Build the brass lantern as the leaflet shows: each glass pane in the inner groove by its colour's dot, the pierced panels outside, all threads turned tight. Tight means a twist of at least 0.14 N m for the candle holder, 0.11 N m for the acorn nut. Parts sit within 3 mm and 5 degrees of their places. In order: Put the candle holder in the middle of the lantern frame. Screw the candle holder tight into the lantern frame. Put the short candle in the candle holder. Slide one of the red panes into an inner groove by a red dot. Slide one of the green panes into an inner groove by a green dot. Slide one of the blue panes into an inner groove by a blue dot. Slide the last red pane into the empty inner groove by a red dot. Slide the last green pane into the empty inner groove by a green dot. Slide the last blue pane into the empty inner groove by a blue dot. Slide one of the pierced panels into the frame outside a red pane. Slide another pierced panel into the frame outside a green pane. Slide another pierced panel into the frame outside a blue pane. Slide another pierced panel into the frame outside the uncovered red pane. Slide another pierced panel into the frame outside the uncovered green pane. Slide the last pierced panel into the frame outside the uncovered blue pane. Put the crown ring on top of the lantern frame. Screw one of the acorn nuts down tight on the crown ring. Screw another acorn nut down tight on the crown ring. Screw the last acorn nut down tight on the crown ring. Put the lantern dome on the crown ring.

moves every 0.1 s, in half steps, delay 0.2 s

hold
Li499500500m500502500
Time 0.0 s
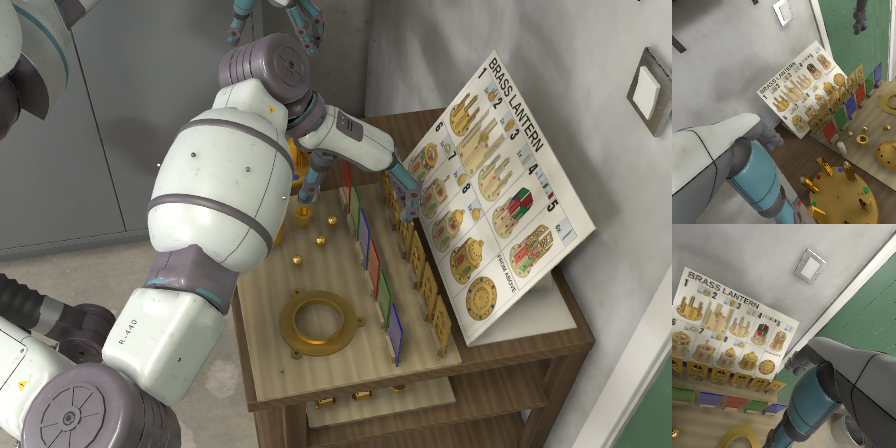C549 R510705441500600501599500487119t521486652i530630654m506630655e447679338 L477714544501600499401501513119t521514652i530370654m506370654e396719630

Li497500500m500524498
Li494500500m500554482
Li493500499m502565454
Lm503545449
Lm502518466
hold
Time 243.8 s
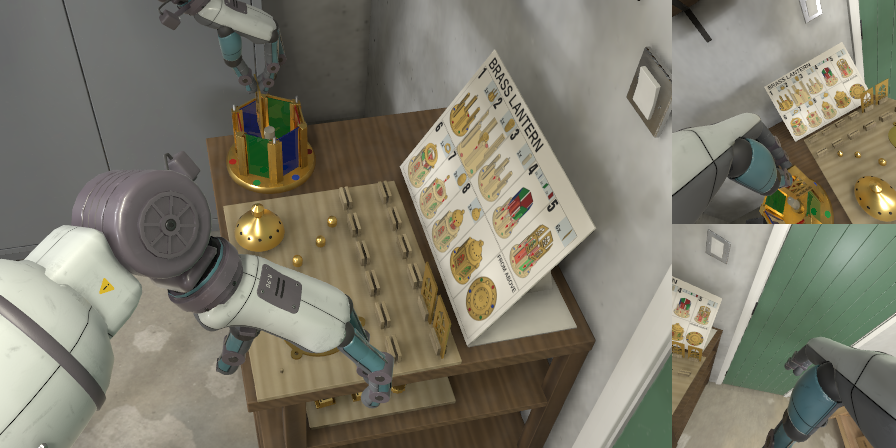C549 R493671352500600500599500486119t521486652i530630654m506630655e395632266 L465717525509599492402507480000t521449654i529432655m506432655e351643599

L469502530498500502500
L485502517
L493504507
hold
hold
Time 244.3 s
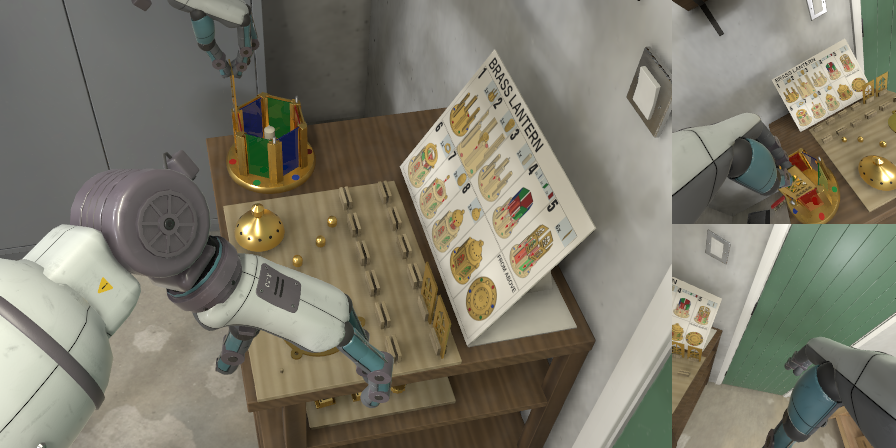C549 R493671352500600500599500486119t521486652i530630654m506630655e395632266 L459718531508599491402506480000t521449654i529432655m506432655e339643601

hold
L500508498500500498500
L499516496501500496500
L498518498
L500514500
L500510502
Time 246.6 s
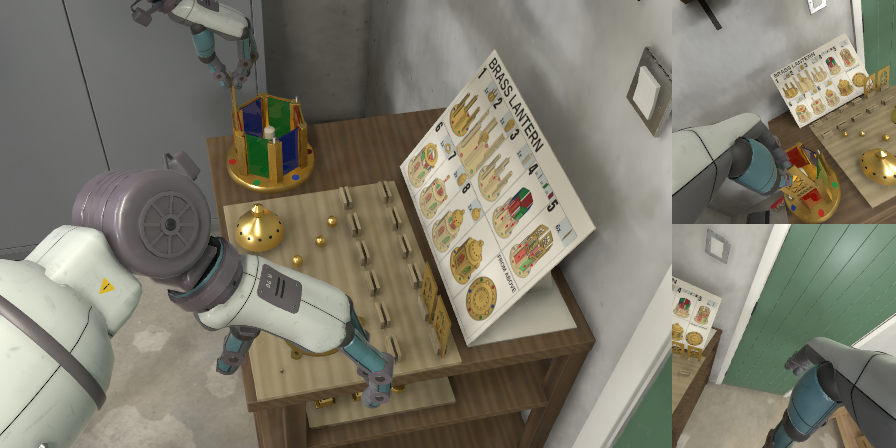C549 R493671352500600500599500486119t521486652i530630654m506630655e395632266 L459725532510599492402508480000t521449654i529432655m506432655e338646601

L501504492508498501500
L503506491508498501500
L503512491508500501500
L503518491508500501500e524502496
L501528492508500501500e526504496
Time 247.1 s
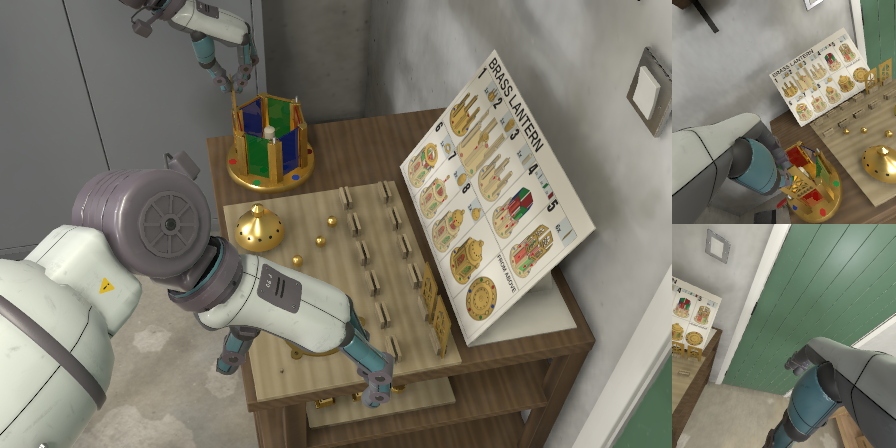C549 R493671352500600500599500486119t521486652i530630654m506630655e395632266 L459727531509600498402509480000t521449654i529432655m506431655e343648600

L501538494506500501500
L501550494504500501500
L502550498
L500550500
L498540500
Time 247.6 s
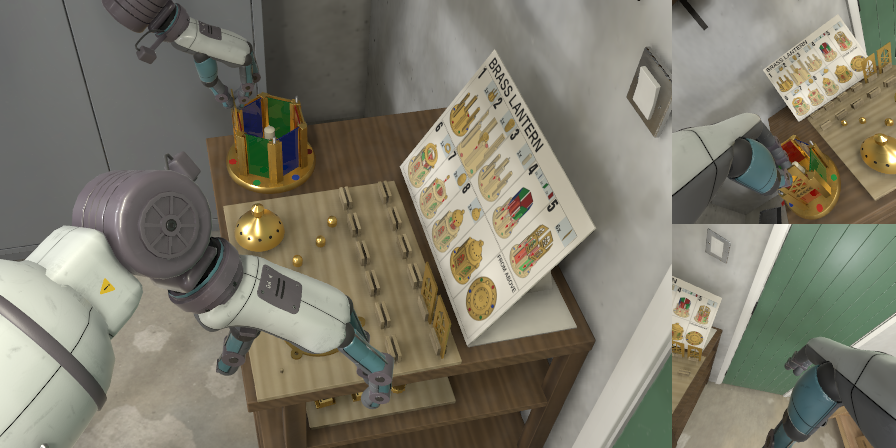C549 R493671352500600500599500486119t521486652i530630654m506630655e395632266 L460737529508600504402509481000t521449654i529432655m506431655e349652599

L500526500
hold
hold
L500500500
hold
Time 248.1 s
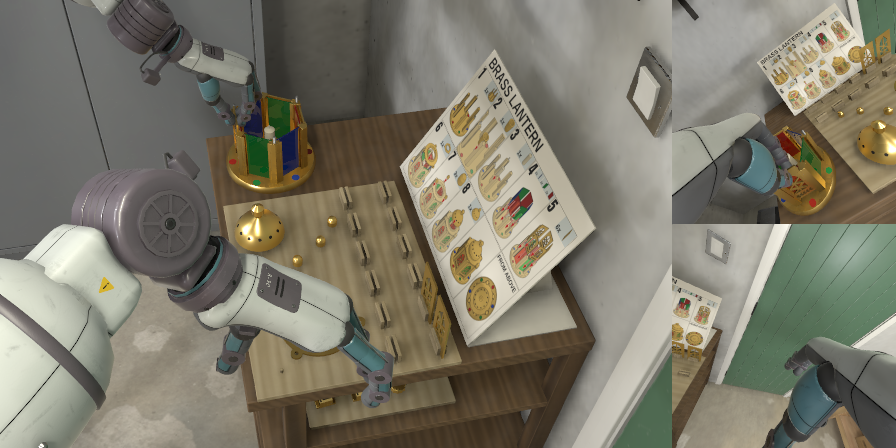C549 R493671352500600500599500486119t521486652i530630654m506630655e395632266 L459745529508600504402509481000t521449654i529432654m506432655e350655598

L500502500t501482493i500512495m500507497
Lt500494498i500504499m500502499
Lt500501500i500499500m500499500
hold
L502500500i500499500m500499500
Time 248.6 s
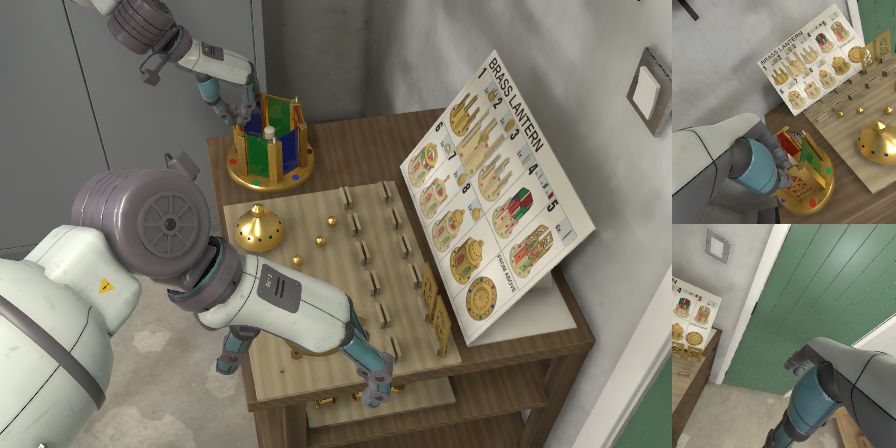C549 R493671352500600500599500486119t521486652i530630654m506630655e395632266 L459745529509600504402509481000t521451654i529431655m506431655e350655598

Lt500500499i500499500m500498500
L500500500t500502499i500497499m500496500
Lt500508499i500494500m500492500
Lt500511500i500491500m500491500
Lt500510500i500492500m500493500
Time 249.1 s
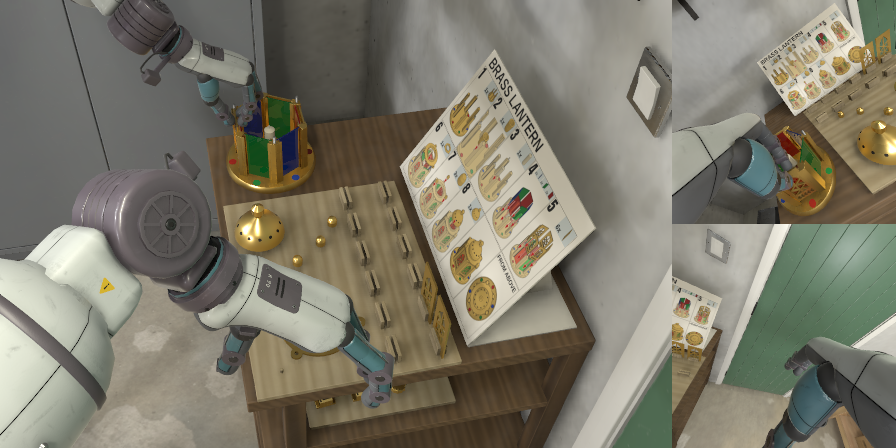C549 R493671352500600500599500486119t521486652i530630654m506630655e395632266 L459745529509600504402509480004t521453653i529428654m506428655e350655598

Lt500505500i500496500m500497500
Li500499500
Li500501500m500501500
hold
L500496500
L500484500e500486502
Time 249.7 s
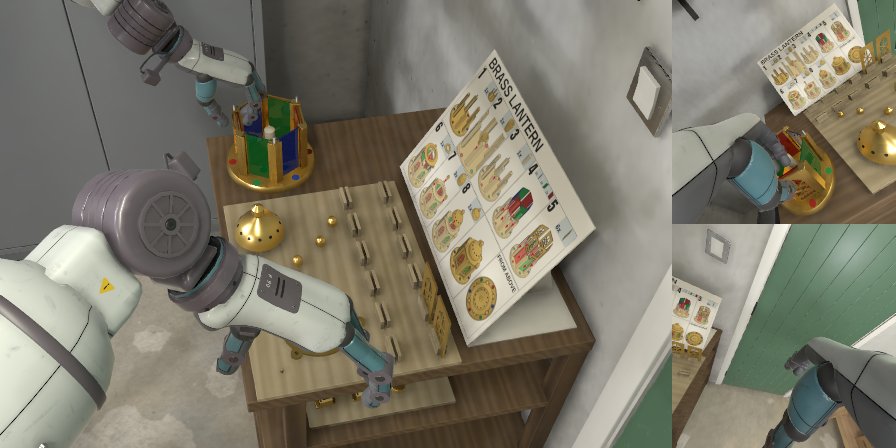C549 R493671352500600500599500486119t521486652i530630654m506630655e395632266 L459745529509600504402509480023t521464653i529421654m506421654e350655598

L502470500
L507464493
L513468483
L529480470
L543494458498500502500
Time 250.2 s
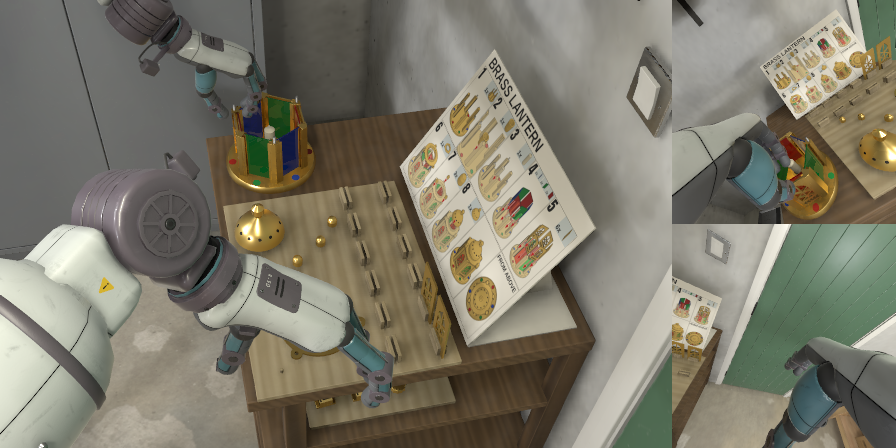C549 R493671352500600500599500486119t521486652i530630654m506630655e395632266 L462737527509600504402509480022t521464653i529421654m506421654e351652598

L557500441e587506475
L567500431e602506466
L572500424e607510459
L572502422e604514453
L572500424500500500500e597512449
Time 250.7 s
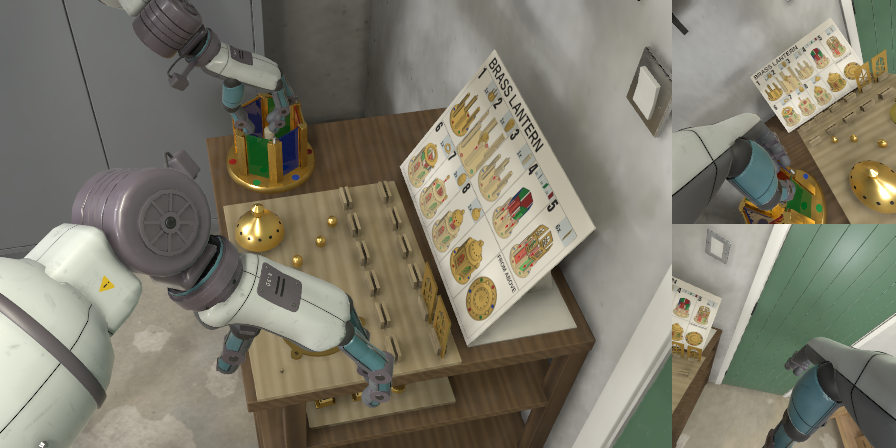C549 R493671352500600500599500486119t521486652i530630654m506630655e395632266 L477737511507600503402508480022t521464653i529421654m506421654e375654591

L572500424e592512445
L570502425498498500500e589512442
L570502425e585512438
L574498426e580510435
L572500424e575510432
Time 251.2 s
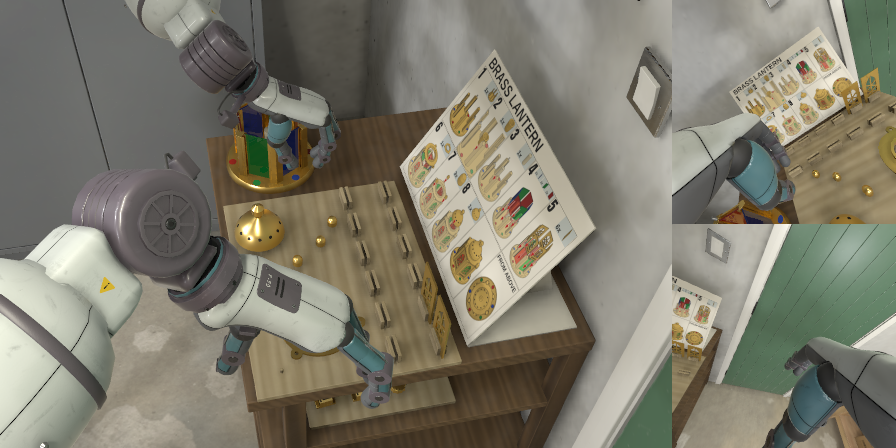C549 R493671352500600500599500486119t521486652i530630654m506630655e395632266 L496737491506600502402506479022t521464653i529421654m506421654e401657575

L570502425e573510428
L572500424498500500500e568510427
L572502424e564510424
L572502424e559508421
L572500424e557508419
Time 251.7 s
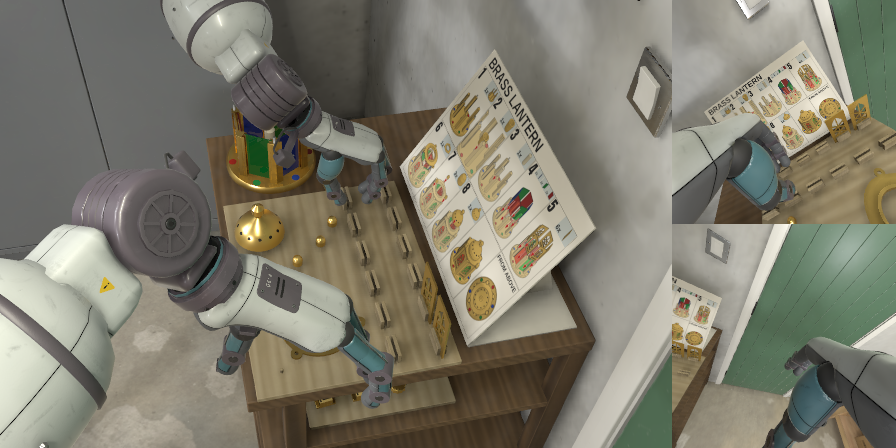C549 R493671352500600500599500486119t521486652i530630654m506630655e395632266 L518738468505600501402505479022t521464653i529421654m506421654e421659555

L570500425e552510416
L568502427500498498500e548510414
L569498433e542504415
L557502441500500498500e534506427
L547500453e524506441
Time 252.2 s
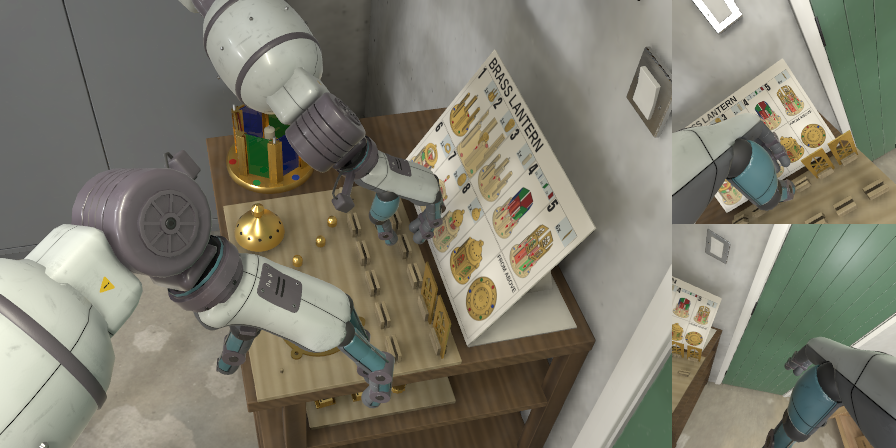C549 R493671352500600500599500486119t521486652i530630654m506630655e395632266 L536738450504600500402504478022t521464653i529421654m506421654e435661531

L533498470500500498500e515504459
L519498482e508502474
L509500492
hold
hold
